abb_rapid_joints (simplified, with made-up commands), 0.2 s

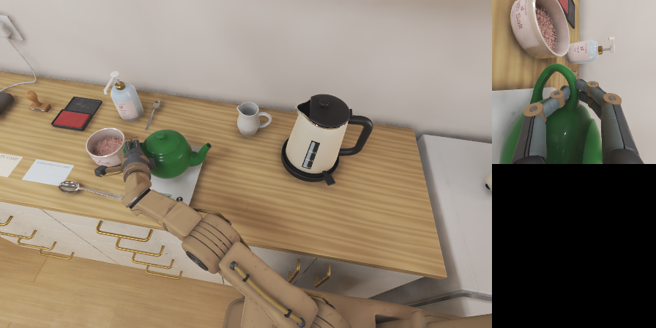R joints 26 62 56 91 -34 -50, 548 -362 117, 50 -79 -35, 5 -38 92, 5, tips 0 -11 122, 10 8 123, -10 10 123. Torso joints 412. Camera 185 39 722, 7 -55 -83, -99 -17 3
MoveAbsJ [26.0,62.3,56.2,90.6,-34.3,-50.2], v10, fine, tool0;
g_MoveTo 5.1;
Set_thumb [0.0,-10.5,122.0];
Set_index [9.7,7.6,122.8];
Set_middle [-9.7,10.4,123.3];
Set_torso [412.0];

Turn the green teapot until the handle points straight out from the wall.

MoveAbsJ [27.9,56.0,69.4,66.4,-27.7,-31.8], v500, fine, tool0;
g_MoveTo 0.0;
Set_thumb [0.0,21.0,99.6];
Set_index [9.7,-16.6,108.4];
Set_middle [-9.7,-16.0,108.6];
